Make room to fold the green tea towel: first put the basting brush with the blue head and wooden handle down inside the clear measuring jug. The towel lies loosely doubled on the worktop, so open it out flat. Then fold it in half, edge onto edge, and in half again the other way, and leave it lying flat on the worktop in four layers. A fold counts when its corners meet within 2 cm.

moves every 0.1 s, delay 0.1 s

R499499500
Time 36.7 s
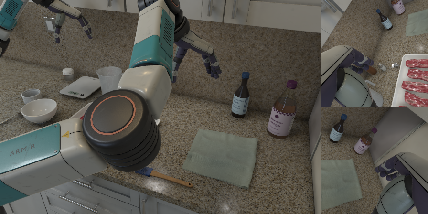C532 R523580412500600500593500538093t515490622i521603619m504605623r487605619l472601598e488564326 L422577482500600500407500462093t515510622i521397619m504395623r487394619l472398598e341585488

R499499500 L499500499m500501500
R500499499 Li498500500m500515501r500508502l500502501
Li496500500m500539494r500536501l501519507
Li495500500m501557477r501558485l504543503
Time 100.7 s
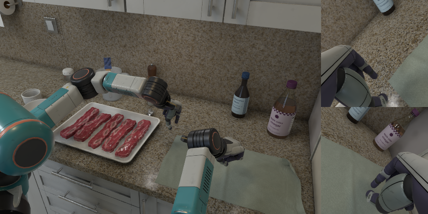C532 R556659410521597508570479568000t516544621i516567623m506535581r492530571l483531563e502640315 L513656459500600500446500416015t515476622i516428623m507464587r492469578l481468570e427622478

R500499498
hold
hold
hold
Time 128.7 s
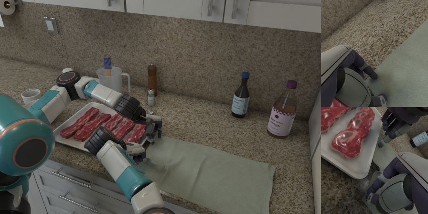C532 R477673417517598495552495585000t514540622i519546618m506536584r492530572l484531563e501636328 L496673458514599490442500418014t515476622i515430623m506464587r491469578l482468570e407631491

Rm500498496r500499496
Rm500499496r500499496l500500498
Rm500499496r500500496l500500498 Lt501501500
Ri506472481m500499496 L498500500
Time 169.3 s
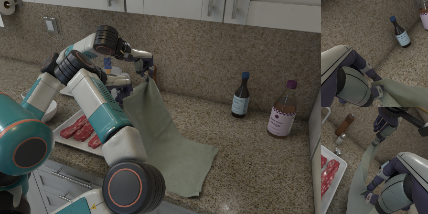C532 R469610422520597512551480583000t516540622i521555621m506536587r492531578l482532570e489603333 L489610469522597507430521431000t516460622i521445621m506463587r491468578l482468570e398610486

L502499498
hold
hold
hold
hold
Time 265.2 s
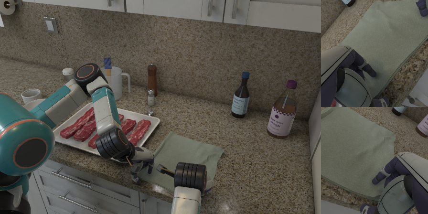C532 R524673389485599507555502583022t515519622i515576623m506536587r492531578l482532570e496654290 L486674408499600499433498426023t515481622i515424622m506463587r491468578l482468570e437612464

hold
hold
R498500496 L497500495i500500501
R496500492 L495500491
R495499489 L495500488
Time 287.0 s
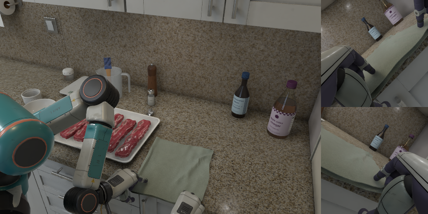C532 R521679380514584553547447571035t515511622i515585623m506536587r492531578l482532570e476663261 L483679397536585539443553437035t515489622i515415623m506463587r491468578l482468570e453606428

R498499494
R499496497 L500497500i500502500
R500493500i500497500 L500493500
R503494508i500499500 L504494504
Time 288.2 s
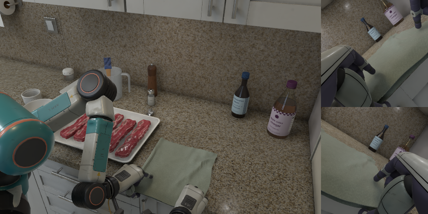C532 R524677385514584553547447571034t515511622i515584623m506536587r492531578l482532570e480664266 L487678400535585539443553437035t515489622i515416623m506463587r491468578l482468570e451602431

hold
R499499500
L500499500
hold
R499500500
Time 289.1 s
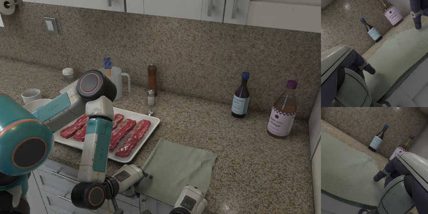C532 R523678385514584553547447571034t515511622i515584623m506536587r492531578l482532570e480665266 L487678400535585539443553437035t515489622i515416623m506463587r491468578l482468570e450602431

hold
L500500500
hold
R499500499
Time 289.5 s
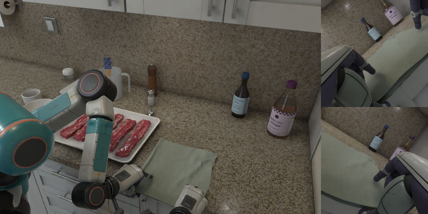C532 R523677385514584553547447571034t515511622i515584623m506536587r492531578l482532570e480665266 L487678400535585539443553437035t515489622i515416623m506463587r491468578l482468570e451602431

R500502499 L499502499
R500503500 L499503499
R500503500 L500503500
R500502501 L500502501
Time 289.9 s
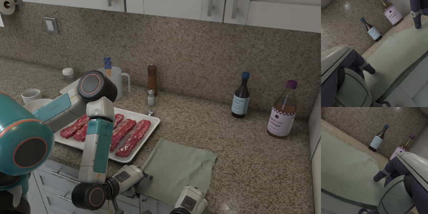C532 R524678385514584553547447571034t515511622i515584623m506536587r492531578l482532570e480665266 L487678400535585539443553437035t515489622i515416623m506463587r491468578l482468570e451603430

R500501502 L500501502
R501500503 L501500503
R501500504 L502500504
R501499504 L502499503i500501500
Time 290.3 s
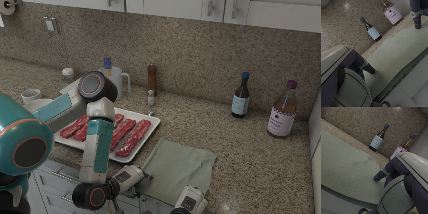C532 R524679386514584553547447571034t515511622i515584623m506536587r492531578l482532570e481665267 L487679401535585539443553437035t515489622i515415623m506463587r491468578l482468570e451603431

R501497503 L501497502
R500496501 L500496501i500501500
hold
hold
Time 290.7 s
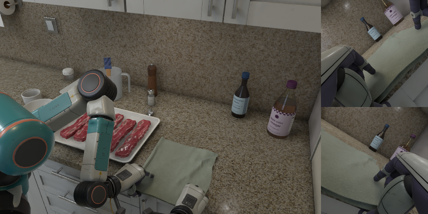C532 R524678387514584553547447571034t515511622i515584623m506536587r492531578l482532570e481666268 L488678402535585539443553437034t515489622i515416623m506463587r491468578l482468570e450603432

hold
hold
hold
L500500499
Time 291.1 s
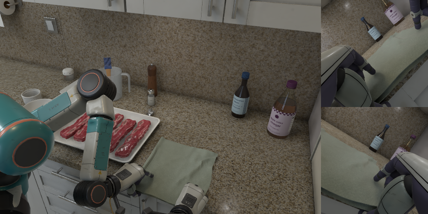C532 R524678387514584553547447571034t515511622i515584623m506536587r492531578l482532570e481666268 L487678402535585539443553437034t515489622i515417623m506463587r491468578l482468570e450603432

R501500499 L501500498
R501499499
L501500500
hold
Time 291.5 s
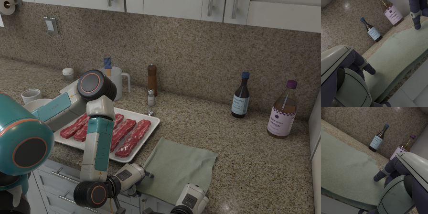C532 R525678387514584553547447571034t515511622i515584623m506536587r492531578l482532570e481665268 L488678401535585539443553437034t515489622i515417623m506463587r491468578l482468570e450603432

hold
hold
R499496499 L499495500e496493497
R499492499 L498491499e493487494
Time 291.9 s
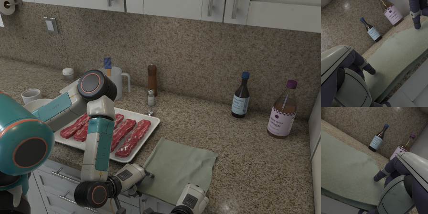C532 R525678387514584553547447571034t515511622i515584623m506536587r492531578l482532570e481665268 L488678402535585539443553437034t515489622i515417623m506463587r491468578l482468570e450603432

R498489498 L498489497e492485493
R498489498 L499489497e493487494
R499490498 L499489499e493490498
R500490500 L499489500e494492501
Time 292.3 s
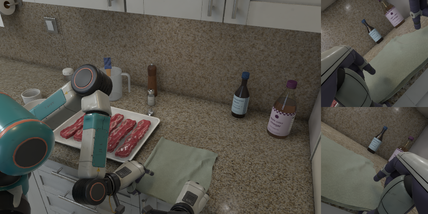C532 R524674386514584553547447571034t515511622i515584623m506536587r492531578l482532570e482664267 L488673401535585539443553437034t515489622i515417623m506463587r491468578l482468570e447597429

R500491502 L500491502
R500492502 L501493503
R500496502 L501496501
L500498500
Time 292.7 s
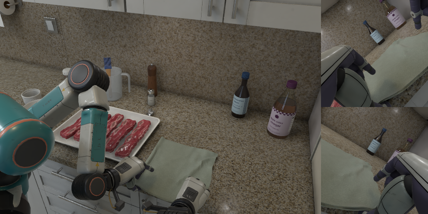C532 R524670387514584553547447571034t515511622i515584623m506536587r492531578l482532570e482663268 L488670401535585539443553437034t515489622i515417623m506463587r491468578l482468570e445594431

hold
hold
hold
R500500499 L500500500
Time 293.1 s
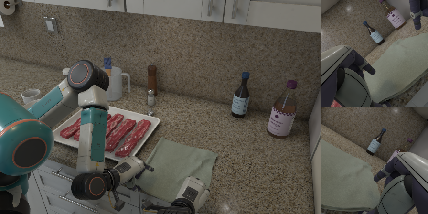C532 R524670386514584553547447571034t515511622i515584623m506536587r492531578l482532570e482663268 L488670401535585539443553437034t515489622i515417623m506463587r491468578l482468570e445594431

R500500501 L500500502
L499500503
hold
hold
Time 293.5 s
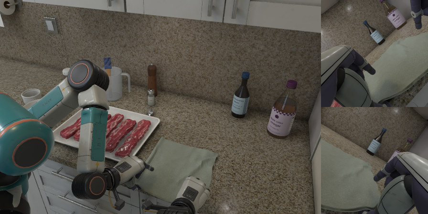C532 R524670387514584553547447571034t515511622i515584623m506536587r492531578l482532570e482663268 L488670402535585539443553437034t515489622i515417623m506463587r491468578l482468570e445594431

hold
R499499498t500502500i500495500 L498499498t500497500i500505500
Rt500505500i500493500 Lt500495500i500507500
Ri500494500
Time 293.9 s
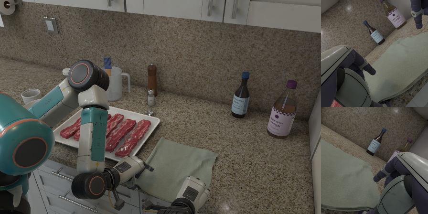C532 R524670386514584553547447571032t515512622i515581623m506536587r492531578l482532570e482663268 L488670402535585539443553437032t515488622i515419623m506463587r491468578l482468570e445594431

R498500499i500494500 L498500499i500505500
Ri500494500 Li500505500
R498499499t500501500 L498499499t500499500
Rt500502500i500496500 L498499499t500497500i500504500
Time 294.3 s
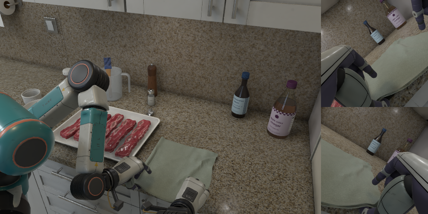C532 R524670386514584553547447571024t515516622i515574623m506536587r492531578l482532570e482662267 L487670401535585539443553437024t515484622i515426623m506463587r491468578l482468570e445594431

R499499499t500503500i500497500 L498500499t500496500i500503500
R499500499t500504500i500496500 Lt500496500i500504500
R499501499t500504500i500496500 L498501499t500495500i500504500
R499501499t500505500i500496500 L498501499t500495500i500504500
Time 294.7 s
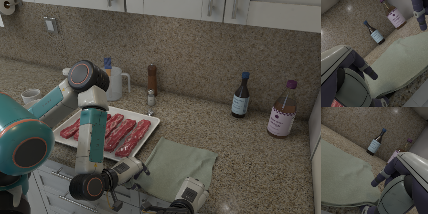C532 R524670386514584553547447571018t515519622i515569623m506536587r492531578l482532570e482662267 L486670401535585539443553437018t515480622i515430623m506463587r491468578l482468570e445594431

R499501499t500505500i500495500 L498501498t500495500i500505500
R498501499t500505500i500495499 L498501498t500494499i500505499
R498501499t500505500i501495499 L498501499t500494499i501505499
R499501499t500505500 L499501499t500495500
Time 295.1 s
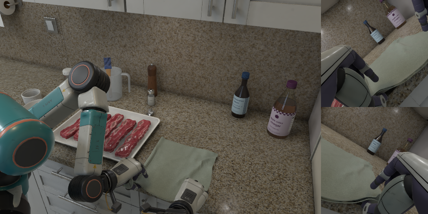C532 R523671385514584553547447571010t515525622i516563622m506536587r492531578l482532570e481662266 L486671400535585539443553437009t515474622i516437622m506463587r491468578l482468570e446595430

R499501498t500505500i500502501 L498502499t500496500i500498500
R498501498t500505500 Lt500496500
R498501498t500505500 L498501498t500495500i499496501
R499502498t500505500i500498500 L499502498
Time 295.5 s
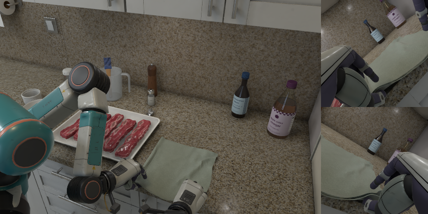C532 R522672385514584553547447571004t515531622i516564623m506536587r492531578l482532570e481662266 L485672400535585539443553437004t515469622i516436622m506463587r491468578l482468570e446595429

R498501497t500505500i500496499 L498501497t500496500
R498500498t500505500i500495499 L498500498t499496500i500503500
R499500499t500504500 Lt500496500i501505499
Rt500504500i500503501 Lt500496500i501505499
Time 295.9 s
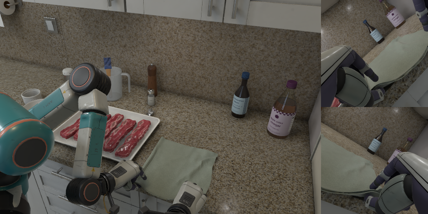C532 R522672384514584553547447571000t515536622i516560622m506536587r492531578l482532570e480662265 L485672399535585539443553437000t515464622i515436623m506463587r491468578l482468570e447596428

Rt500505500 L499500500t500496500i500502500
Rt500505500i500501500 Lt500496500i500497501
Rt499505499i500496499 Lt500496500i500497501
Rt499506499i500497499 Lt500495500i500501500
Ri499503500 Lt499495499i500504499
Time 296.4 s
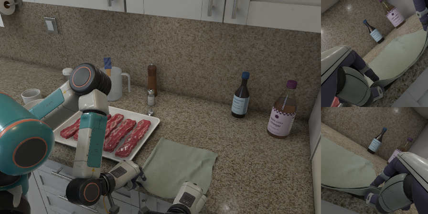C532 R522672384514584553547447571000t516540623i516560622m506537587r492531578l482532570e480662265 L484672399535585539443553437000t516460623i516436622m506463587r491468578l482468570e447596428

Rt499506499i499505501 Lt499494499i500505499
Ri499505501 Lt499494499
R498499501t499506499i499508501 Lt499494499i499497501
R497499502t500510495i501496499m500499499r500500499 L498499500t500493498i500499500
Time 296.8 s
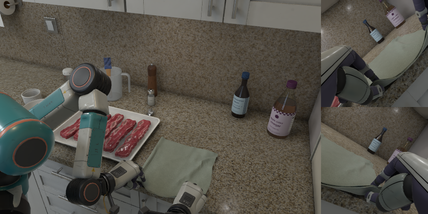C532 R522672384514584553547447571000t516542623i515565623m506537588r492531578l482532570e480662265 L484672399535585539443553437000t516459623i516441622m506462587r491468578l482468570e447596428

Rt502523488i503480495m501498496r500499496l501499497 Lt499493498i500503499
Rt504533479i506467488l501499496 Li500503499
Rt503531480i505471488m500498496r500499496l502499496 Li499496501
Rt504531480m500498496r500499496l502500496 Li499494501
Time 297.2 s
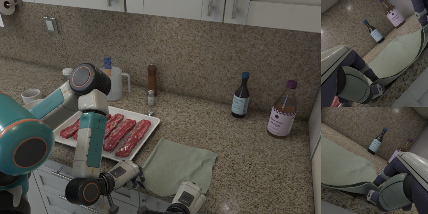C532 R521672384514584553547447571000t517546621i516560622m506538586r492531575l482531567e480662265 L484672399535585539443553437000t516458624i516442621m506462587r491468578l482468570e447596428

Rm500498496r500499496l501500496
Rm501498496r500499496l501499496 Li500499500
Rm501498496r500499496l501499496 Lt499497498i500499500
R499499500r500499496l501500496 L499499499
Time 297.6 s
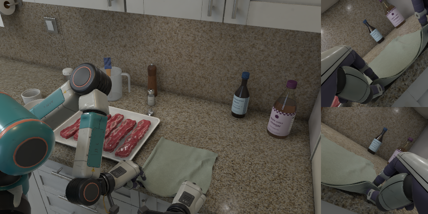C532 R522672384514584553547447571000t517546621i517561622m506537584r492529571l484531562e480662265 L484672399535585539443553437000t516458623i516436622m506462587r491468578l482468570e447596428

Rm500498496r500499496 Lt499498499
Rr500499496l500500498 Lt499499499i500499500
Rr500500496l500500498
Rm500498496 Lt500489495i500504499m500502499r500501498l501500500
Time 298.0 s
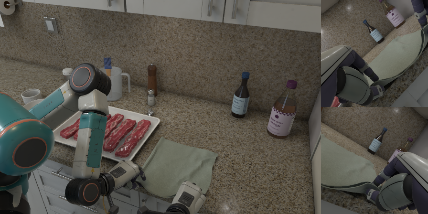C532 R521672384514584553547447571000t517547621i517561622m506537582r492528567l484530558e480663265 L484672399535585539443553437000t516459623i516435622m506462587r491468578l482468570e447596428

Rr500500497 Lt499498499i499494501m500501500r500500499l500500501
Rm501499496r499500497 Lt499496500i500497501
R500499500m501499496 Li500498500
Rm501499496 Li501505500
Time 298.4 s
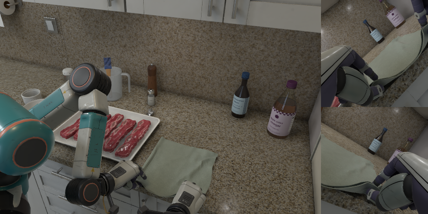C532 R522672384514584553547447571000t517547621i517561622m506537581r492528564l483531556e480663265 L484672399535585539443553437000t516458623i515432623m506463587r491468578l482468570e447596428

Rm500499496 Lt499494499i500504500
Rm500499496 Li500501500
Rm500499496 Li500502500
R500498501m500499496 L500497501499500500500t499494498i501504499
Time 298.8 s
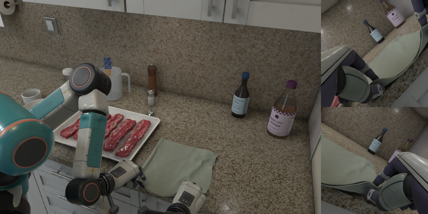C532 R522672384514584553547447571000t517547621i517561622m506536578r492528564l483531556e480662265 L484672399535585539443553437000t516458624i516436622m506462588r491468578l482468570e447596428

R501490505497501500500m501499496 L502490505497500500500i501505499
R503481510495501500500 L503482510494500501500
R504475515493501501500m500499497 L505476516492499502500i499496501e477487533
R506473518491501501500 L507473519490499502500e472489538
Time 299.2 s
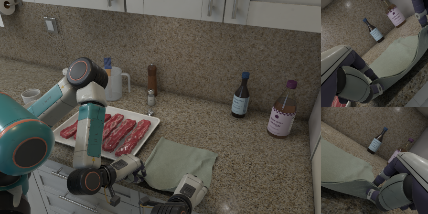C532 R523667387514586549548451573000t517547621i517561622m507536575r492528564l483531556e483661268 L485667402534588534442548434000t517457624i517440622m506462588r491468578l482468570e443593434

R508474521490502501500m500499497e525483535 L509474523488499502500i499497500e470494543
R509477525489502501500m500498498 L509476526487500502500t498498499i500503500
R509478526489502501500 L510478528487500502500i500501500
R509480526489503501500m501499498 L511479528487499502500i500499500
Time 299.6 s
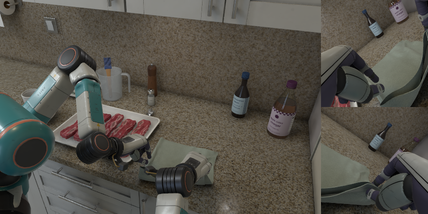C532 R526656396513593534550464578000t517547621i517561622m506534573r492528564l483531556e494655284 L489656412531593518442533426000t516458624i516438622m506462587r491468578l482468570e430591452

R509480526489503501500m501499497 L511479529486499503500i500501500
R509481527488502501500 L510480529486499503500i501504499
R509485526488502500500 L509486528487499502500t499497498
R509493525489502500500m500499498 L509494527487499502500
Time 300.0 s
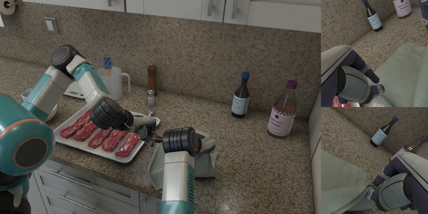C532 R531649408512598516554480582000t517547621i517561622m507534572r492528564l483531556e501644304 L494648424527596498442514420000t516458624i516440622m506462587r491468578l482468570e418596469

R508504523489502501500 L509505525486499502500t499498499i499495501e485519522
R508514523489502501500 L510516525486499503500t499499499e488521520
R509519522489503501500 L510521524487499503500e490523519
R509519522489503501500 L509521524487499502500i500501500e491524517
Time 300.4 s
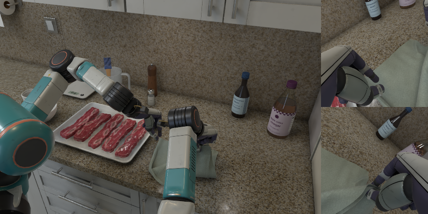C532 R534652418511599499557495582000t517547621i517561622m507534572r492528564l483531556e502637321 L498652434523595478443495418000t516459623i516437622m506463587r491468578l482468570e411604479

R508519522489502500500 L508522524487499502500t499499499i501504499e490524516
R507520522489502500500 L508522525487499502500t499500499e490522514
R507519521490502501500 L508521523488499502500i500503500
R506517519492501501500 L506518520491499501500t499501500i499496501
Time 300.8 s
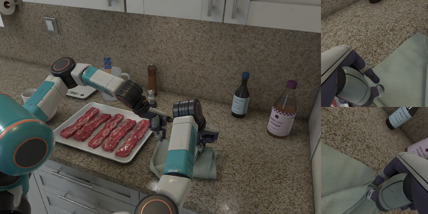C532 R538661427509598482560510580000t517547621i517561622m507534572r492528564l483531556e500635338 L502661444520589460444477420000t516459622i516440622m506463587r491468578l482468570e407614486

R505514515496501500500 L504515515495500501500
R504511511 L504512511t499501500i500499500
R504510508 L503510508i501504499
R503509507 L503508507i501503500
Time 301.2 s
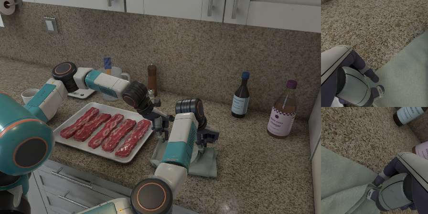C532 R540667433508597476561515578000t517547621i517561622m507534572r492528564l483531556e496636349 L504668451519587454445471422000t516460622i516438622m506463587r491468578l482468570e406620488

R501505505 L501505504i500498501
Lt499501500
Li500501500
Li500504499
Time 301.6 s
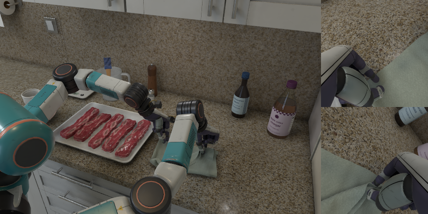C532 R541669434508597476560514578000t517547621i517561622m507534572r492528564l483531556e496637351 L504670452519587454445471422000t516461622i516437622m506463587r491468578l482468570e406622489

L500499500i500505499
hold
hold
L499498499t499502500
L495491495t499505500i499496501
